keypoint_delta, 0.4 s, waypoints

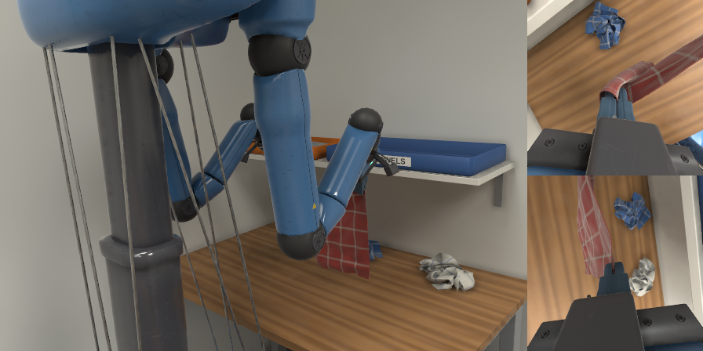R 239 299 1209, 4 82 58, 62 -47 62, 2. L 60 299 1385, 42 87 24, 8 23 -97, 5. Camera 623, -1 20 98, 100 5 0

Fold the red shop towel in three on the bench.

R503500498502498503497502497 L500500501513490509487509488
